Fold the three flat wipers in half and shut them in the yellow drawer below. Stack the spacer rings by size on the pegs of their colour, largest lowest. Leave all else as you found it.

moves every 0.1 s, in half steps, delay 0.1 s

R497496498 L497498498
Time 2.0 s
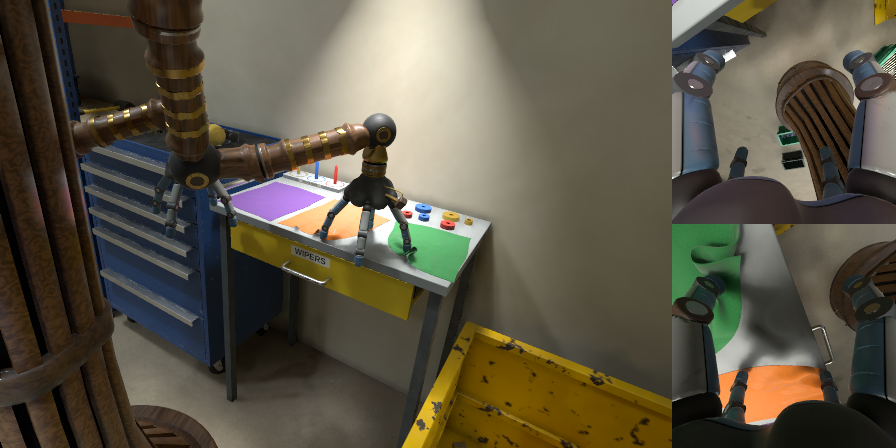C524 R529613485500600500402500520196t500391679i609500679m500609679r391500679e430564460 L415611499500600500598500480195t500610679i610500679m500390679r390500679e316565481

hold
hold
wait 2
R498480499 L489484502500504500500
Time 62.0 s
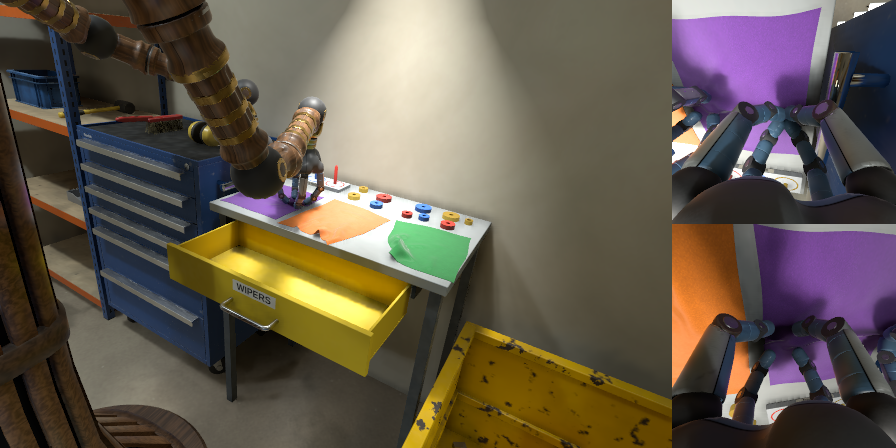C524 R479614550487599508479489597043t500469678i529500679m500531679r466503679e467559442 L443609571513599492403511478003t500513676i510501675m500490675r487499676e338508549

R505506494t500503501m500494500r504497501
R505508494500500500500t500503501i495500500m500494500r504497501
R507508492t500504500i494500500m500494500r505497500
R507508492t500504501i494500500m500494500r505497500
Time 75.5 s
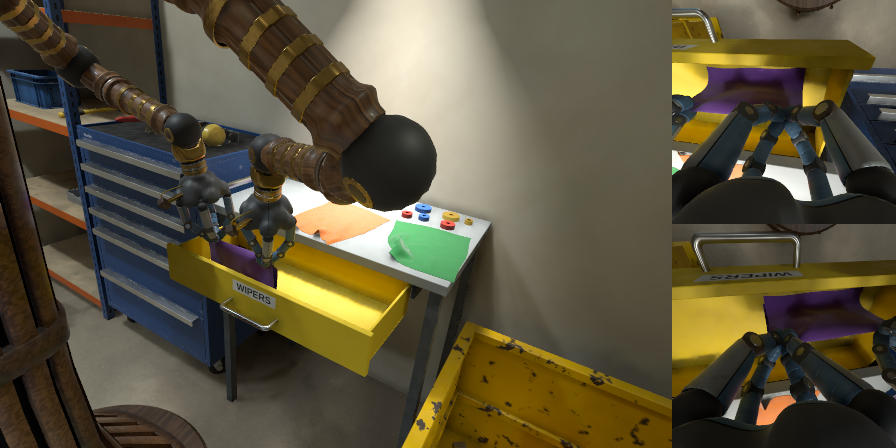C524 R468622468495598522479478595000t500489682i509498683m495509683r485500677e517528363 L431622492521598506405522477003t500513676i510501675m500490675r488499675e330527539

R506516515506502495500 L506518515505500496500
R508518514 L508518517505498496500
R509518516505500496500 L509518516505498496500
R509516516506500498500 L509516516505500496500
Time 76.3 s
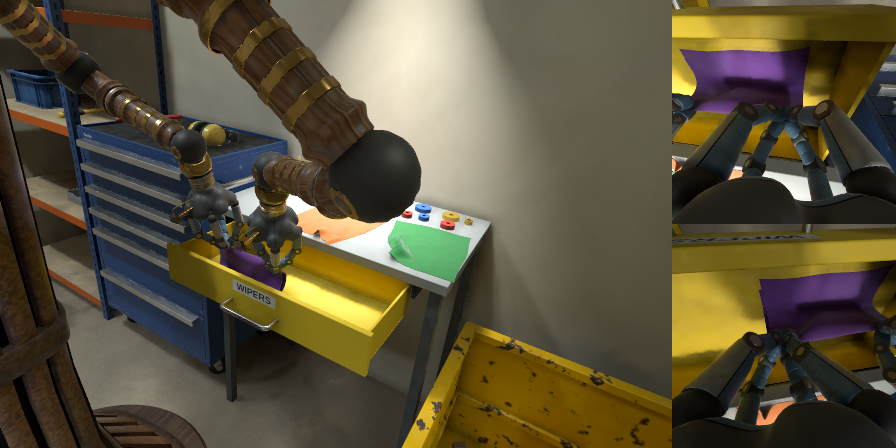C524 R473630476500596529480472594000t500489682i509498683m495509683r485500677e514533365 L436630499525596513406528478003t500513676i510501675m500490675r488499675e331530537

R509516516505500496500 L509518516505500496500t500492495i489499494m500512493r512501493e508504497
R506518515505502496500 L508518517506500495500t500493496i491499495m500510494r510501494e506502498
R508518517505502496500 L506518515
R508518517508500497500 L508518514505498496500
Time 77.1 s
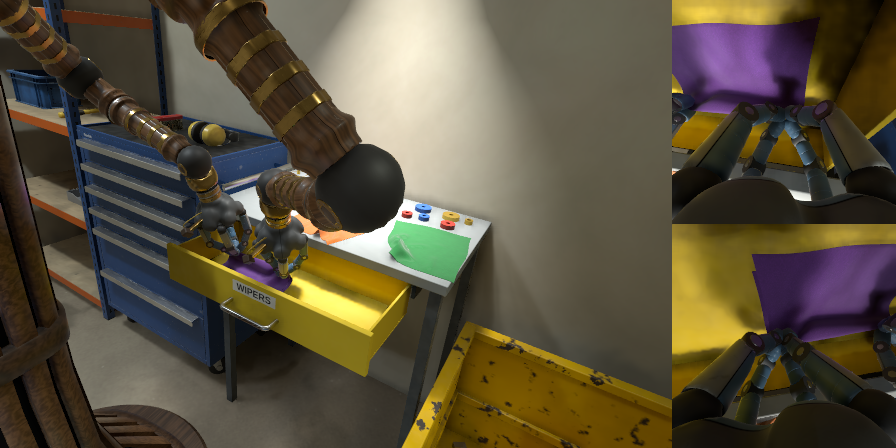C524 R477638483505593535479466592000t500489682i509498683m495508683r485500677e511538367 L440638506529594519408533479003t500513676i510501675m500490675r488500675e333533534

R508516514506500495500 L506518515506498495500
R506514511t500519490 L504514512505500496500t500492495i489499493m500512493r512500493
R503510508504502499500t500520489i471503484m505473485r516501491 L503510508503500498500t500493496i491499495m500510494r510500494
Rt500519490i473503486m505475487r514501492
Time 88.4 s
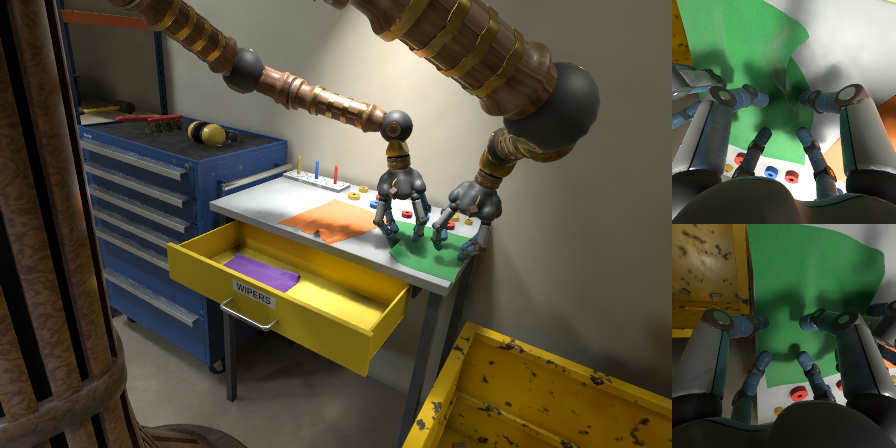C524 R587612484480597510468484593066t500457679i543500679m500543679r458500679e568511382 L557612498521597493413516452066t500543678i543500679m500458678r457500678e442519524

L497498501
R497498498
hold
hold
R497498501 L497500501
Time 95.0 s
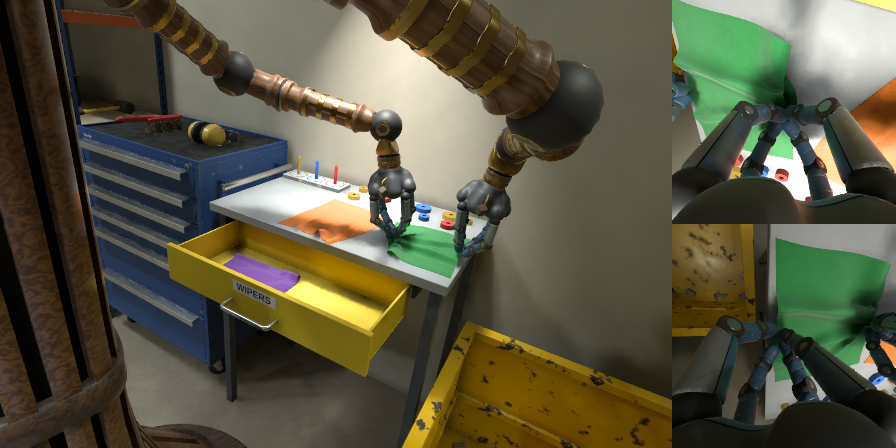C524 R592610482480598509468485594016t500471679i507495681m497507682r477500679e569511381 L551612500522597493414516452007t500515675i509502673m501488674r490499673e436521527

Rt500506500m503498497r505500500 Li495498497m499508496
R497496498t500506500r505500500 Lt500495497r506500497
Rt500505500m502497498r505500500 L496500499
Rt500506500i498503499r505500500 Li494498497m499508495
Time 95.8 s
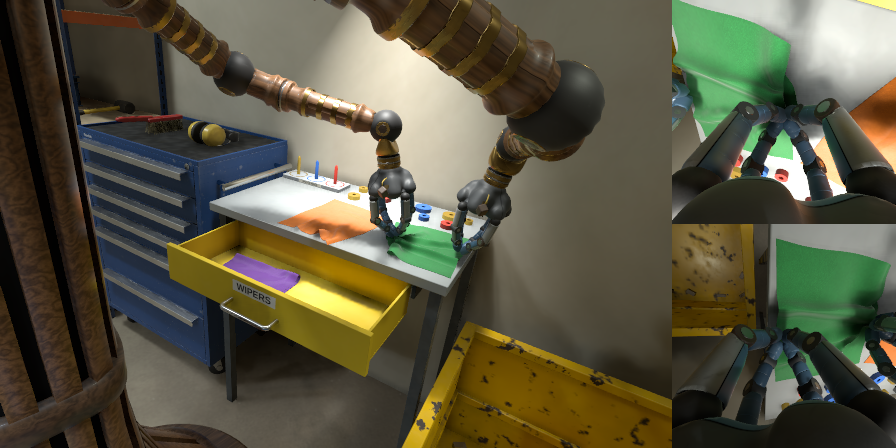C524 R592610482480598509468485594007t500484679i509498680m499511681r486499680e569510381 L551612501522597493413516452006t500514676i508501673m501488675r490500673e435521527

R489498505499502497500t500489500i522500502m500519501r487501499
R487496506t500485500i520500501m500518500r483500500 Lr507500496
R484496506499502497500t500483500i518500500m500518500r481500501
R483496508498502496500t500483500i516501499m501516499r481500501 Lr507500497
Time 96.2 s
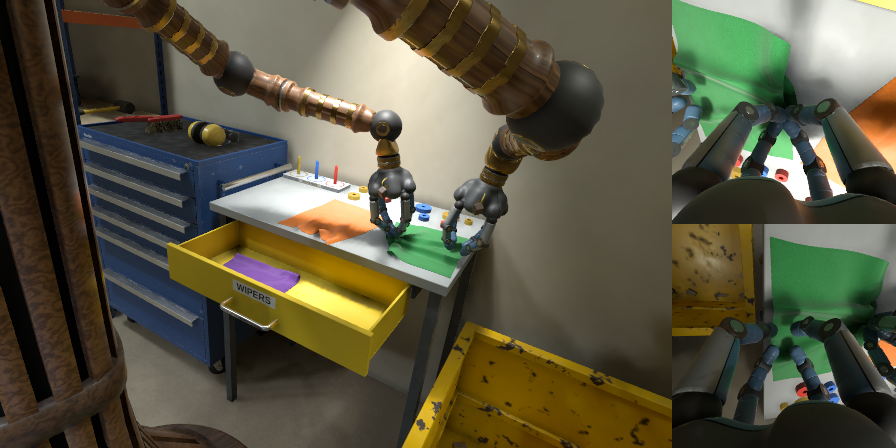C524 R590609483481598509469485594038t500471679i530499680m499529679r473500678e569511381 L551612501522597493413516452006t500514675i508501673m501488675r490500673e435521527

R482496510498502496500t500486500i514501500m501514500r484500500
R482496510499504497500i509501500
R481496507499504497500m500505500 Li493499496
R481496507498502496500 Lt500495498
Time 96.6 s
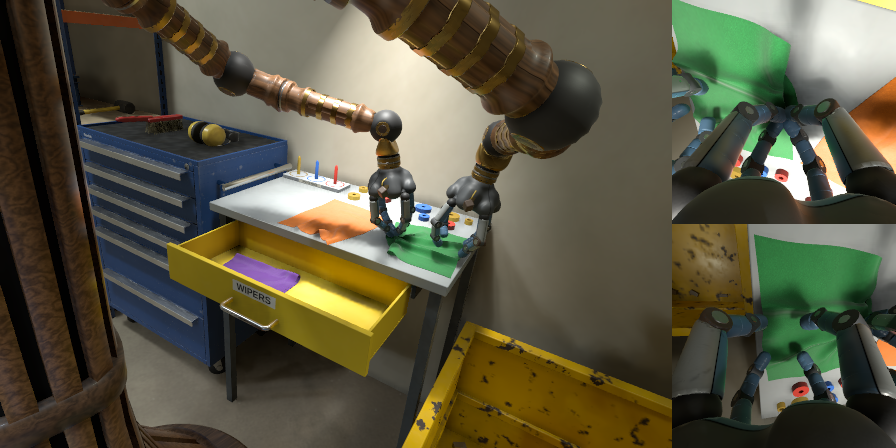C524 R587609485484598508471487595070t500455679i545500679m500544679r455500679e569510382 L551612501522597493413516452006t500514675i509501674m501488675r491500674e435521527

R485496509498502496500
R486496507
R488496504 Lt500494497m499510495
Lr507500496
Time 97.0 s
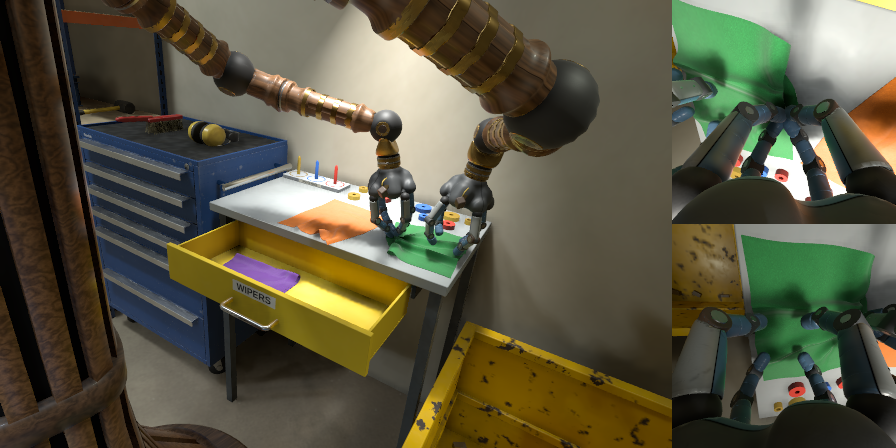C524 R584609486486599507472489595072t500454679i545500679m500546679r454500679e569510383 L551612501522597493413516452006t500514676i509501674m501488675r491500674e436521527

hold
R497498501 Li492499496
Lm499510494
hold
Lt500494497
hold
R494496501
Lm499511494r507499496
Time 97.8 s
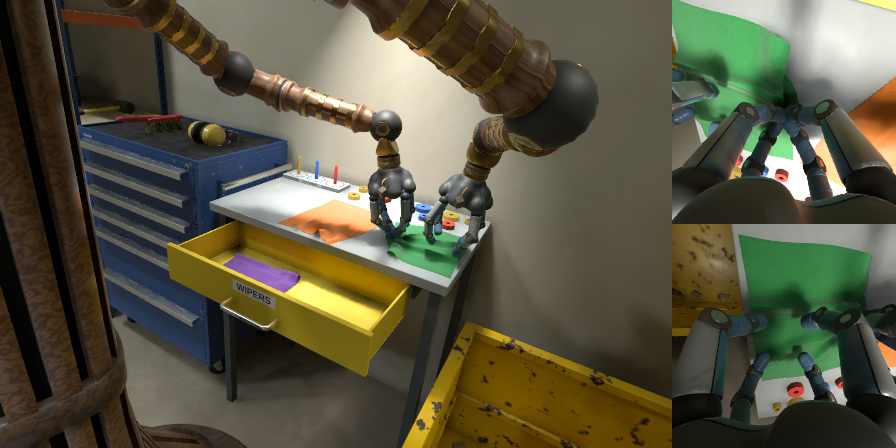C524 R584609487486599508472489595072t500454679i545500679m500546679r454500679e568510383 L551612501522597493413516452005t500513676i508501674m501488675r491501674e435522527

hold
R498498499 Li492499495
Lt500493496
R498502499
R500510500
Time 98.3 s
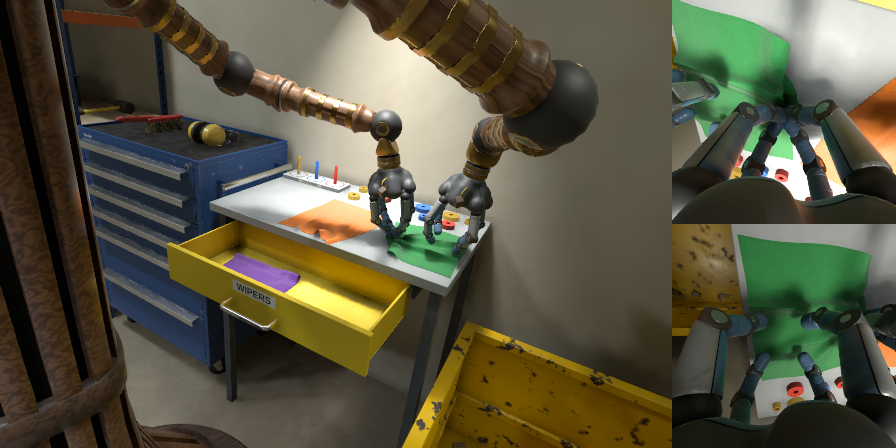C524 R583609487486599508472489595072t500454679i545500679m500546679r454500679e568510383 L551612501522597493413516452005t500513676i509501674m500488676r491501674e435522527

R499518502
R499520502
R498514499
R498508499499502497500
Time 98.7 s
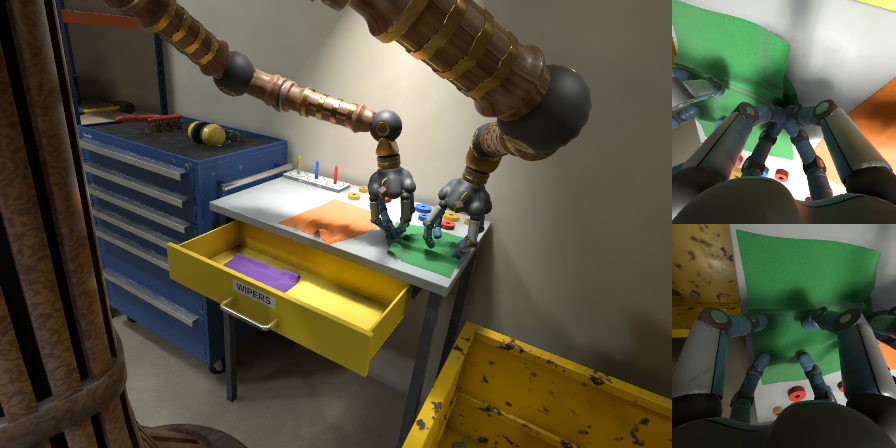C524 R584612487486599507472489595072t500454679i545500679m500546679r454500679e567512385 L551612501522597493413516452005t500513676i509501674m500488676r491501674e436522527

R498504499
R496504499
Rr500499501
hold
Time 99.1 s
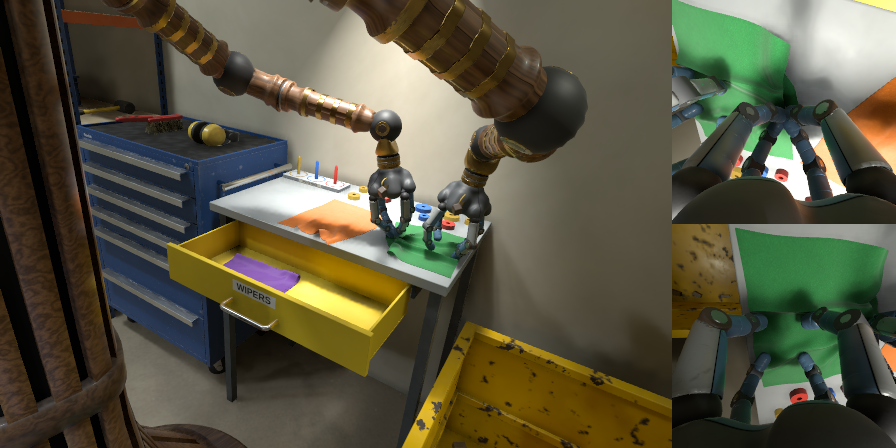C524 R584613487487599507472490596071t500455678i545500679m500546679r454501678e567513385 L551612500522597493413516452005t500513676i509501674m500488676r491501674e436521527

Rt500499501
hold
Rt500498501r499499501
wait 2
R498504499t500505500i495500500m500495500r505499500
R499504497r505500500
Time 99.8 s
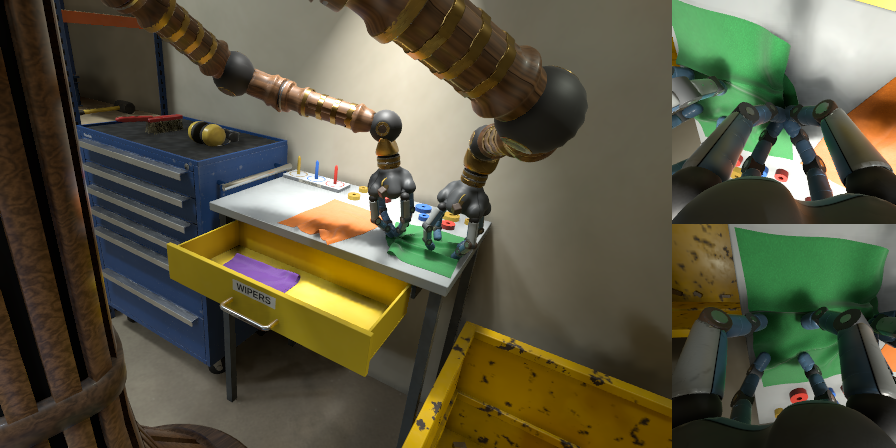C524 R584613487488599507472490596071t500455679i545500679m500546679r455500679e567513385 L551612501522597493413516452005t500513676i509501674m500488676r491501674e436522527

R502506497t500505500i495500500m500495500
R502506497t500505500i494500500m500494500r505499500
R501506496t500505500i495500500m500495500r505498500
R502506494t500505500i494500500m500494500
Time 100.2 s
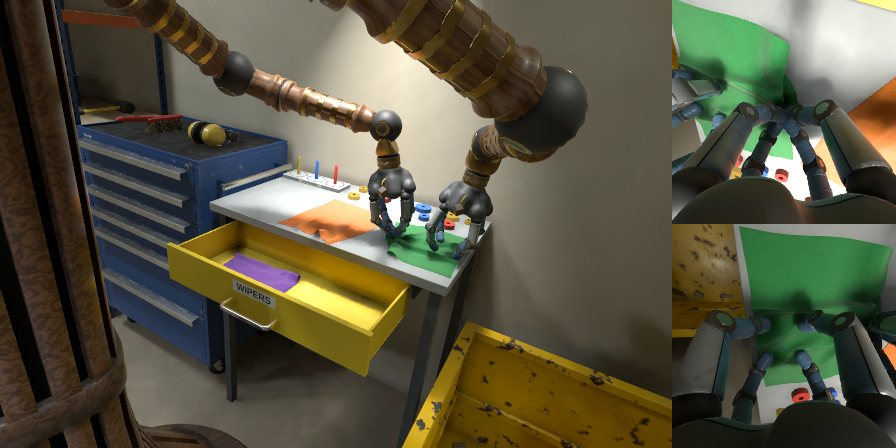C524 R585613487487599507472490596058t500461679i538500679m500539679r459503679e567513385 L551612500522597493413516452005t500513676i509501674m500488676r491501674e436522527

R503506495t500505500i494500500m500494500r505497500
R505506496t500505500i494500500m500494500r504497500
R504506498t500504501i494500500m500494500r504497501
R503506495t500504501i494500500m500494500r504497501
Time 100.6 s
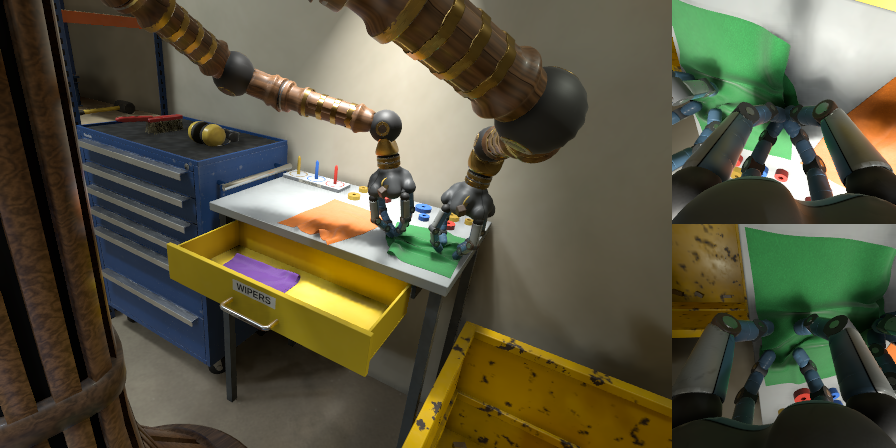C524 R586614486487599507472490596045t500468678i532500679m500533679r465503678e567513385 L551612501522597493413516452005t500513676i508501674m500488676r491501674e436522527

R503506495t500504500i494500499m500494499r504497500
R505508496t500505500i494500499m500493499r505497500
R505506496t500505500i494500500m500494499r504497500
R503506495m500494500r504497501
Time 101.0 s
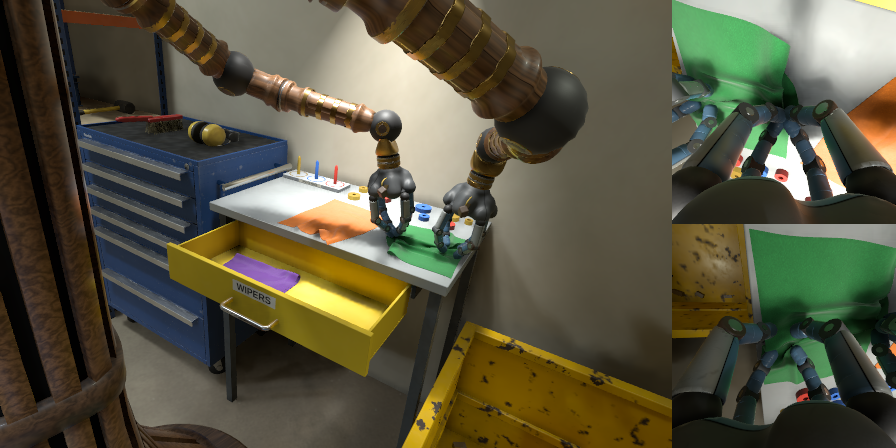C524 R588614485487599507473490596032t500474678i525500679m500526679r470503678e567513385 L551612501522597493413516452004t500513676i508500674m501489676r491501674e436522526

R503506495t500504501i495500500m500495500r504497501 Lt500491495i488500493m499514491r511499493
R498498499500500500500t500504501i494500500m500495500r504497501 Lt500503503i506499505m500497503r494500505
Rt500504501i494500500m499494500r504497501 Lt500500503i503499505m500499503r496500505
Rt500506500i494500500m499494500r505498500 Lt500498502i502499504m500501503r498500504
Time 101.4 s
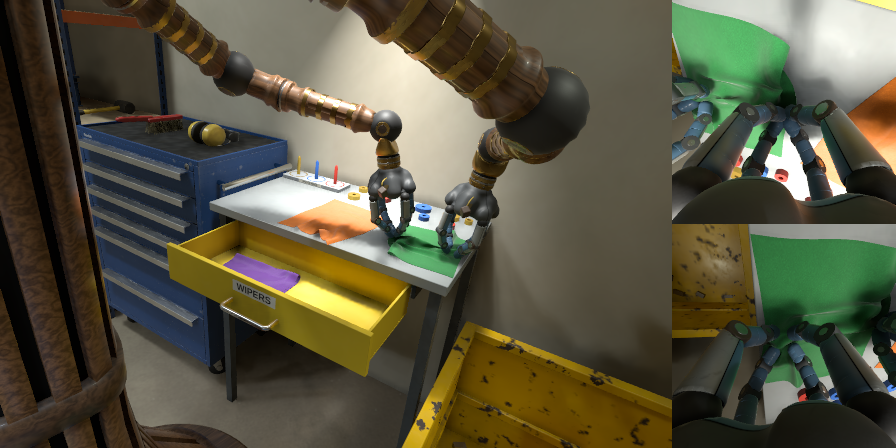C524 R588614485487599507473490596022t500479679i519500679m501520679r475502679e567513384 L551612501522597493413516452009t500515678i511501677m500486678r489500677e436522527

Rt500506499i494500499m499494499r506498499 Lt500495500i497500501m500504500r503500501
Rt500507499i494500499m500493499r507498499 Lt500494500i494500500m500506500r505500500
Rt500506499i494500499m500493499 Lt500493499i493500500m500507499r506500499
Rt500505500i495500500r505499500 Lt500492498i492500500m500509500r508500500
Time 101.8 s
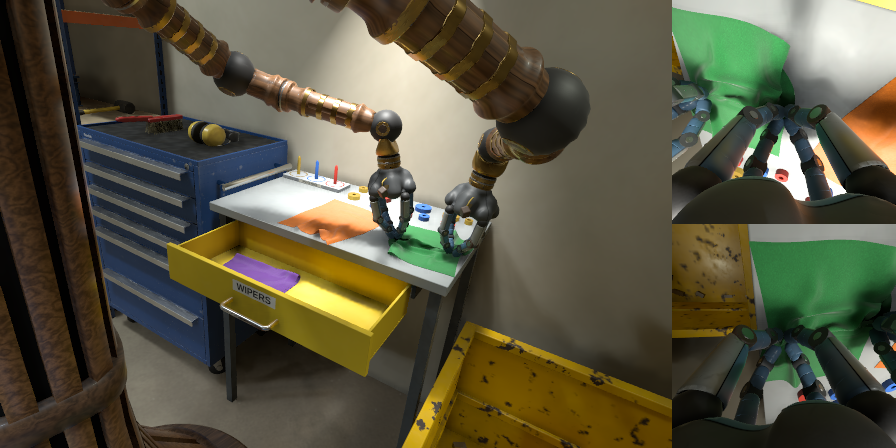C524 R588614485487599507473490596009t500486679i512500679m500514680r480501679e567513384 L551612501522597493413516452005t500512681i510500681m500487681r488500680e436522527

Rt500506500i494500500m500493499r506499500 Lt500490499i491500499m500511499r509500500
R496500499t500503499i492500501m500491499r506499499 Lt500490498i490501497m500513497r511500498
Rt500501498i491500500m500490500 Lt500483490i475501488m500527487r524500488
Rt500511494i487500492m500486492r513499493 Lt500473481i460501475m500542474r539500476
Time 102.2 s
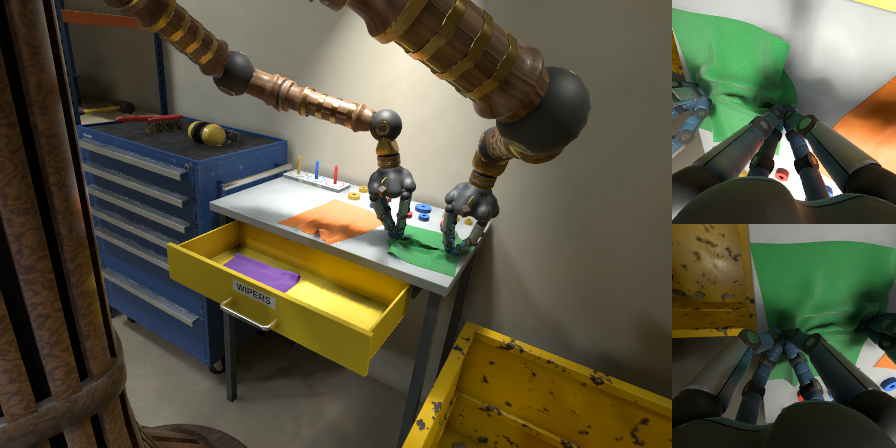C524 R588613485487599507473490596005t500487681i509500682m500511682r482501681e567513384 L551611500522597493414516452002t500510683i510499684m500488685r490500684e436521527

Rt500521488i474501479m500474480r526499484 Lt500467476i452501466m500550465r547500467
Rt500529482i463502468m500463468r537499474 Lt500467477
Rt500529481i462501468m500461468r537499473
Rm501462470 Lt500468478r546500467
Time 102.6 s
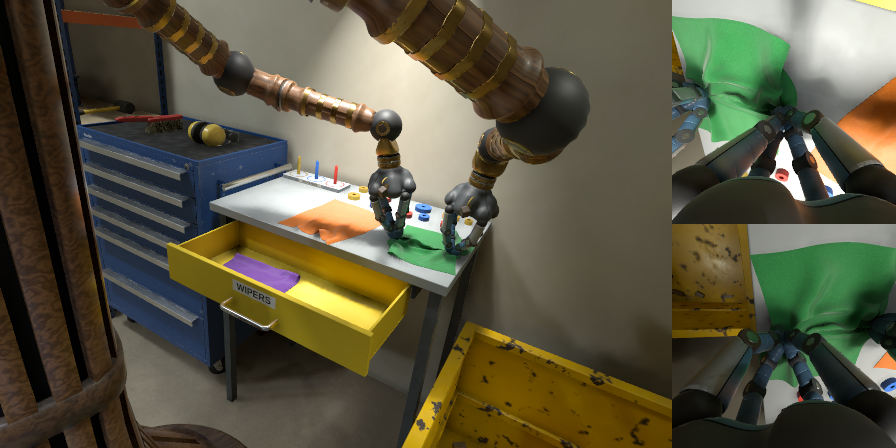C524 R588614485487599507473489596001t500489679i508500680m499510680r486503679e567513384 L551612500522597493413516452001t500510682i507499682m499489684r491500683e436521527

Ri463500470
hold
hold
R498502499
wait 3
R498504499
hold
R498502499
hold
hold
L498498499t500470479i457501469m501545470r544500469
L499496497501500503500t500485489i476501484m501528482r525500483
L501492496t500514496i509501496m501495494r492500495
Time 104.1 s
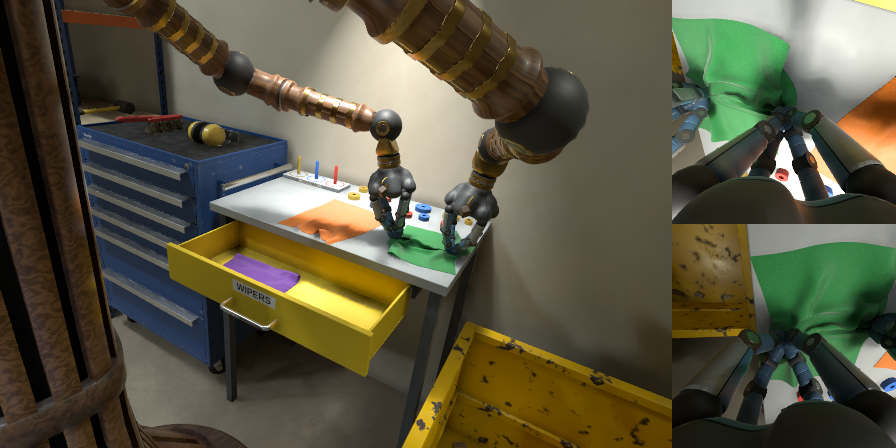C524 R588614485487599507473489596000t500490679i508500680m499510680r487503678e567513384 L551611500522597493413516452001t500510682i507499682m499489684r491500683e436521527

L501486496501500503500t500532497i534500498m501469497r467499497
L501484496502500504500t500530499i537499497m501467498r467498499
L502484494502500504500t500521500m500473499r472499500
L502486494t500508500m500485499r485500499
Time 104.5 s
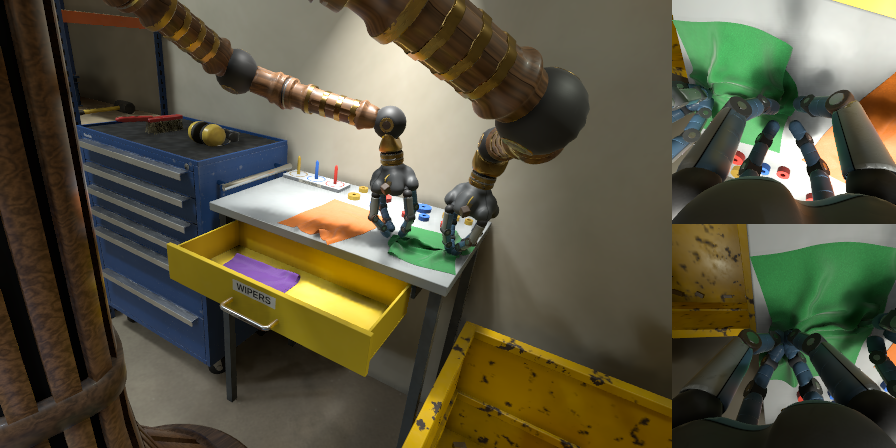C524 R588614485487599507473490596000t500490679i508500680m499510680r487503678e567513384 L552609500519598494413514453049t500537679i531500680m500469680r469500680e438520526

L501486496501500503500m500493499r493500499
L501486496502502504500
L502486494502502504500
L501488496501500503500
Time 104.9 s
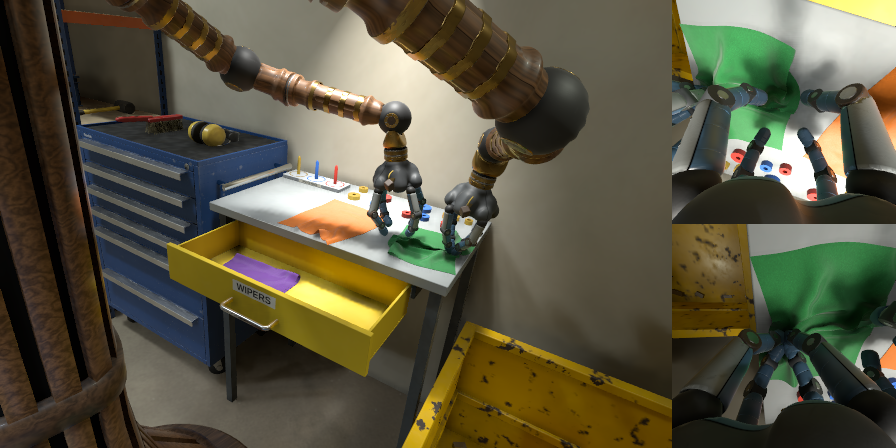C524 R588614485487599507473490596000t500490679i508500680m499510680r487503678e567513384 L552606498517598495412512453071t500545679i545500679m500455679r455500679e440518526

L499492497501500503500
hold
hold
L497498501
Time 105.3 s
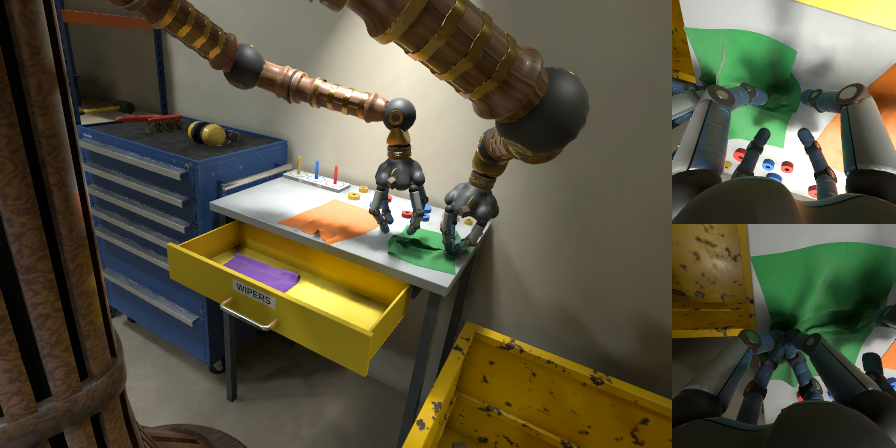C524 R588614485487599507473489596000t500490679i508500680m499510680r487503678e567513384 L553605498515599495412511454071t500545679i546500679m500454679r454500679e442517525

hold
R498500499
R501498498
R505496496
R510494492
R514490490
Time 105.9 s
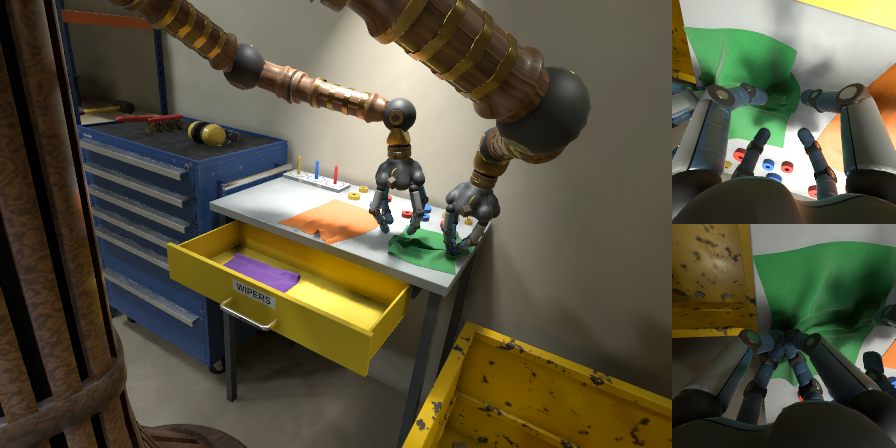C524 R589613485487599507473489596000t500490679i508500680m499510680r487503678e567513384 L553605498515599495412511454071t500545679i546500679m500454679r454500679e442517525

R515488488
R514488490
R515488491
R515492491 L496498499
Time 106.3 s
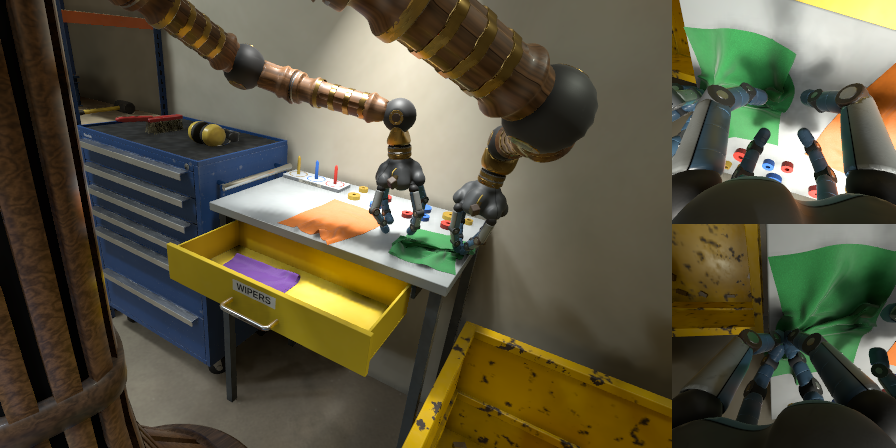C524 R593611483487599507473490596000t500490679i508500680m499510680r487503678e568512383 L553605498515599495412511454071t500545679i546500679m500454679r454500679e442517525

R517494489
R517494489
R517494489
R514496490
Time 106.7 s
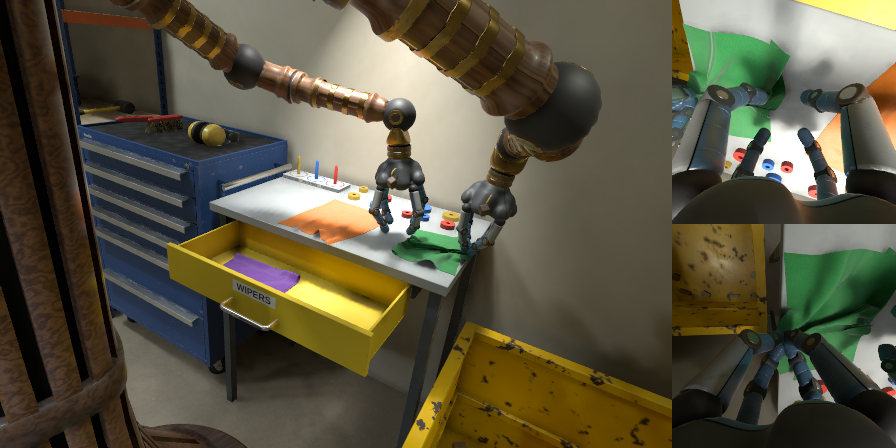C524 R597610480487599507473490596000t500490679i508500680m499510680r487503678e569511382 L553605498515599495412511454071t500545679i546500679m500454679r454500679e442517526

R511496490
R507496493
hold
hold
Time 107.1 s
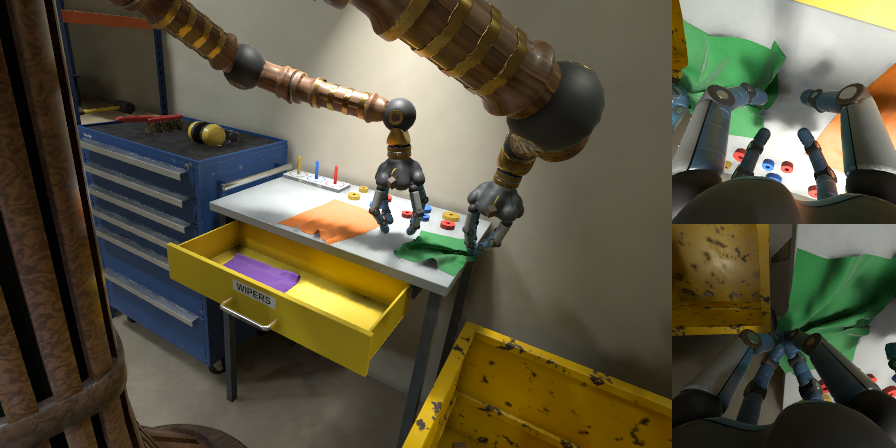C524 R600610479487599507473490596000t500490679i508500680m499510680r487503678e569511381 L553605498515599495412511454071t500545679i546500679m500454679r454500679e442517525

hold
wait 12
L503498495500504500500
L510498492500510500500
L518500488500514500500
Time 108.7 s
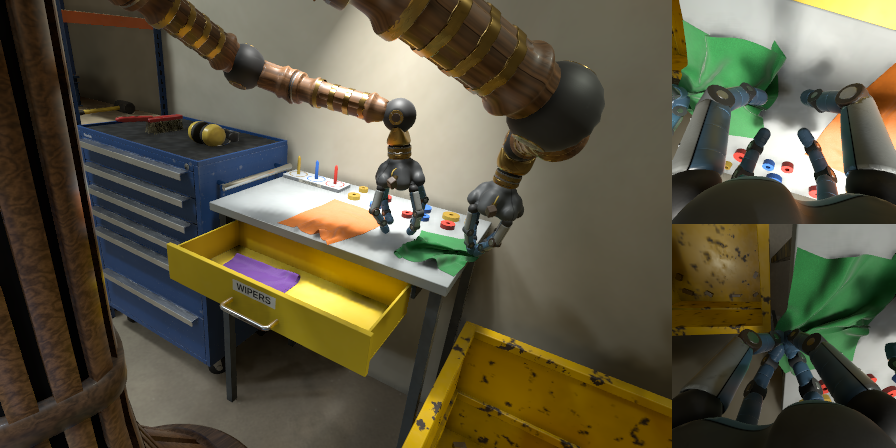C524 R600610479487599507473490596000t500490679i508500680m500510680r488503678e569511381 L553605497515599495412511455071t500545679i546500679m500454679r454500679e443516525

L523500484499518497500
L525500480499520497500e535488480
L524500482501520498500
L525500483501522498500
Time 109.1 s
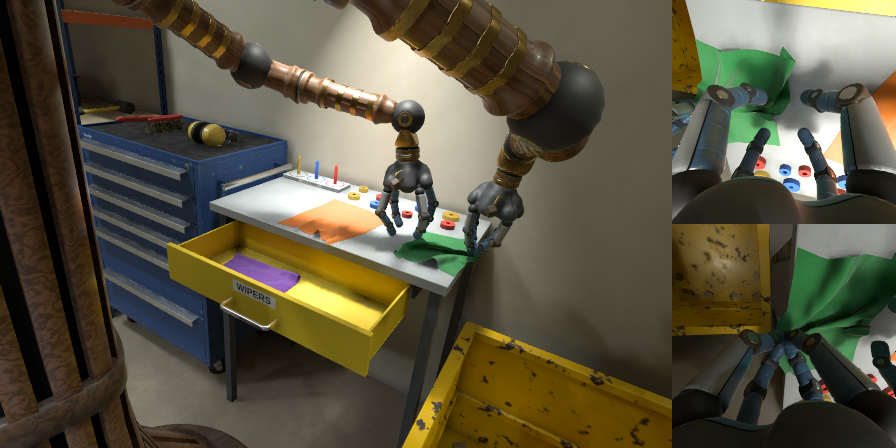C524 R600610479487599507473490596000t500490679i508500680m500510680r488503678e569511381 L559605494514599493406511466071t500545679i546500679m500454679r454500679e448515522

L525500483498520499500
L523500484498520499500
L521502483499520497500
L519500486499516497500
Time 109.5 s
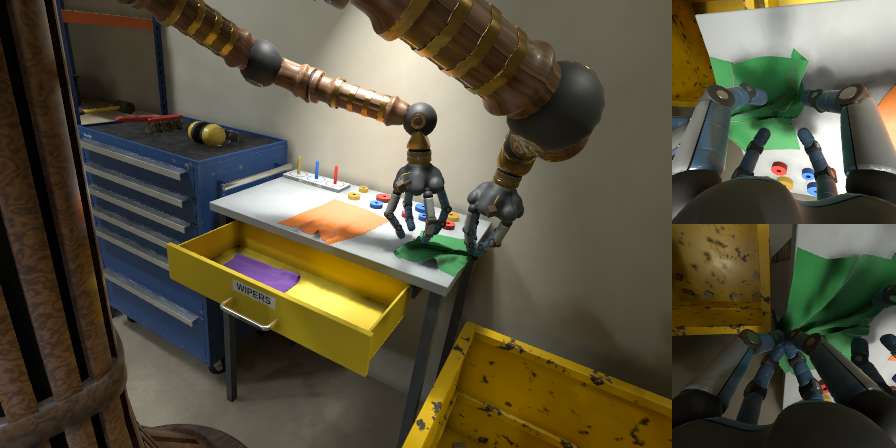C524 R600610479487599507473490596000t500490679i508500680m500510680r488503678e569511381 L565606490513599490402511482071t500545679i546500679m500454679r454500679e455513517

L514498490501512498500
L506498494
hold
hold
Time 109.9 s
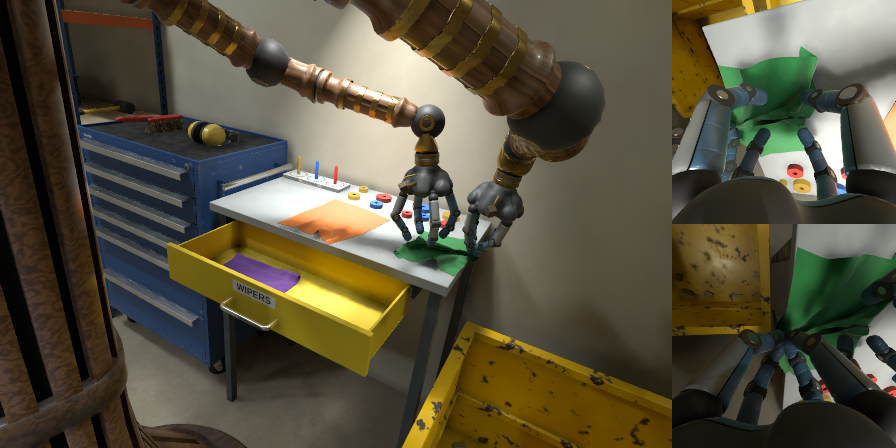C524 R600610479487599507473490596000t500490679i508500680m500510680r488503678e569511381 L568606488513599489401512491071t500545679i546500679m500454679r454500679e459512514

hold
L496498499
hold
L496498499
hold
